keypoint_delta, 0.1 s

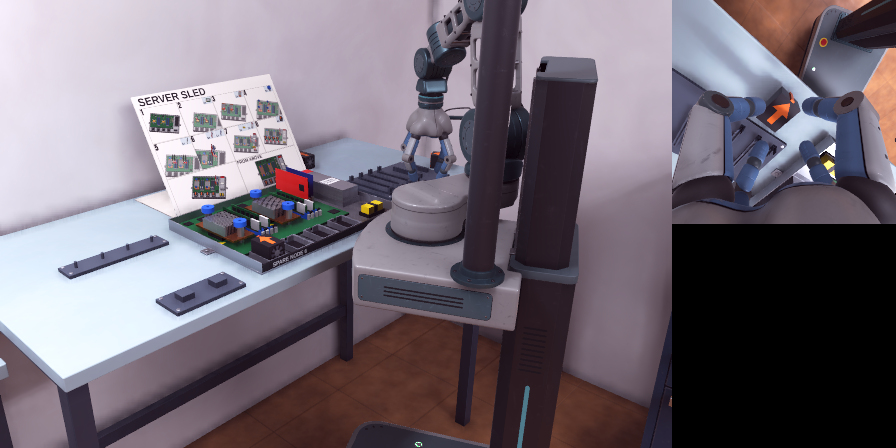R 221 505 1524, -1 100 -1, -75 -1 -66, 68, tips 0 -44 157, 43 0 157, 0 44 158, -44 0 158. Base. Camera 584, 0 39 92, 100 0 0

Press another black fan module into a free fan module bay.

R504512506506499506499501501t500500500i500500500m500501499r500500500 B500500500
